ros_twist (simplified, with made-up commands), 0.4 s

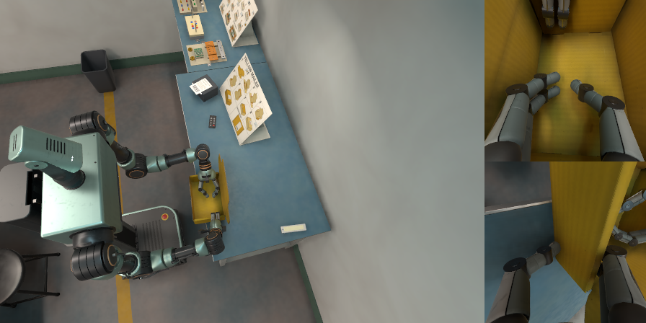R 473 -109 826, 17 58 -80, 0 81 59, 13, tips 0 -15 143, 12 16 145, -12 15 145. L 467 25 825, -1 -70 -71, -99 11 -9, 15, tips 0 17 146, 12 -15 147, -12 -15 147. Base. Camera 411 -397 2167, 18 38 -91, 96 -26 8

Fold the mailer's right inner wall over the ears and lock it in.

right_twist: {linear: {x: 0.001, y: 0.004, z: -0.017}, angular: {x: -0.40, y: 0.07, z: -0.06}}
right_gripper: {position: 0.001}
right_thumb: {thumb_x: 0.000, thumb_y: 0.004, thumb_z: 0.000}
right_index: {index_x: 0.000, index_y: 0.000, index_z: 0.000}
right_middle: {middle_x: 0.000, middle_y: -0.002, middle_z: 0.001}
left_twist: {linear: {x: -0.001, y: 0.000, z: 0.000}, angular: {x: 0.00, y: 0.00, z: 0.00}}
left_gripper: {position: 0.021}
left_thumb: {thumb_x: 0.000, thumb_y: 0.000, thumb_z: 0.000}
left_index: {index_x: 0.000, index_y: 0.000, index_z: 0.000}
left_middle: {middle_x: 0.000, middle_y: 0.000, middle_z: 0.000}
cmd_vel: {linear: {x: 0.000, y: 0.000}, angular: {z: 0.000}}
